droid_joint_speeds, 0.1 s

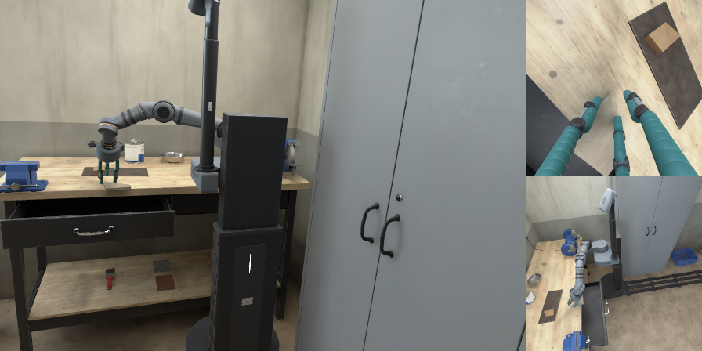R joints -6 -76 68 49 -50 70 161, 413 532 29, 45 5 -89, 88 12 46, 51. Torso joints 819. Base. Camera -1421 465 558, 90 -35 -26, -34 -94 8

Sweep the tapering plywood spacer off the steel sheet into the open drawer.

[-0.21, 0.06, 0.00, -0.05, 0.09, 0.14, 0.01, 0.60, 0.000, 0.000, 0.000, 0.00]
